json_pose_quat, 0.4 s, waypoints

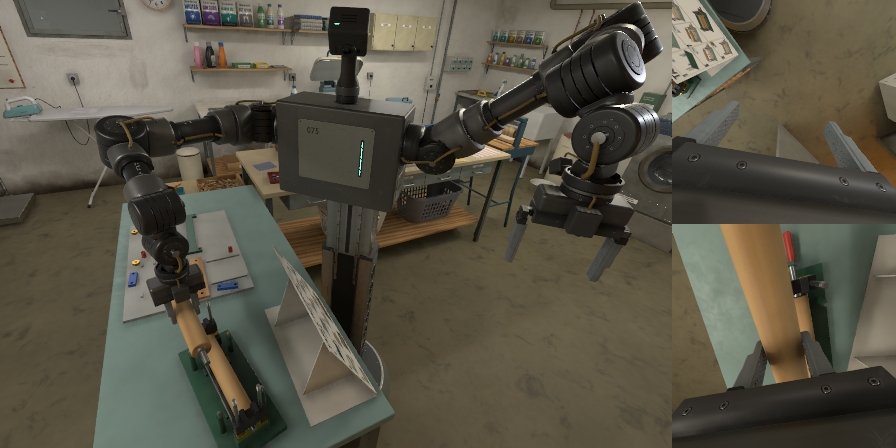R 529 -227 1047, -1 0 -100, -84 55 1, 43. L 428 485 1357, 0 0 -100, 0 100 0, 110. Base. Camera 946 292 1668, -81 -28 -52, -35 94 5
{"right": {"position": [0.529, -0.227, 1.047], "rotation": [0.005, 0.476, -0.879, -0.001], "gripper": 0.043}, "left": {"position": [0.428, 0.485, 1.357], "rotation": [0.000, 0.000, -1.000, 0.000], "gripper": 0.110}, "base": [0.000, 0.000, 0.000]}

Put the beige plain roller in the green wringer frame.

{"right": {"position": [0.568, -0.175, 1.043], "rotation": [-0.001, 0.488, -0.873, -0.003], "gripper": 0.030}, "left": {"position": [0.427, 0.486, 1.357]}}
